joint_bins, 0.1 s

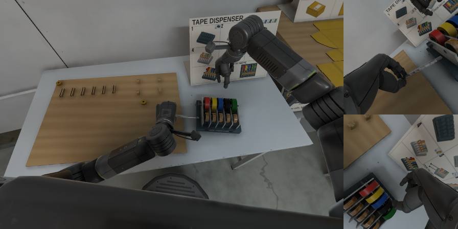R joints 69 26 -64 77 59 -91 23, 537 -145 136, -39 -20 -90, 85 29 -44, 29, tips 15 17 124, 15 78 126, 6 44 74, -10 40 66, -21 39 59. L joints 13 19 -56 121 -31 -82 61, 398 52 62, 37 1 -93, -93 -6 -37, 5, tips 15 -35 124, 25 -55 126, 6 -56 125, -10 -42 56, -22 -41 51. Torso joints 298. Base. Head 7 58. Camera 78 8 622, 50 7 -87, 12 -99 -1

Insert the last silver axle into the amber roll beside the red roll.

128 128 128 128 128 128 128 77 128 128 128 128 128 128 128 128 128 128 128 128 128 128 128 128 128 128 128 128 128 128 0 128 128 128 128 128 128 128 128 128 128 128 128 128 128 128 128 128 128 128 128 128
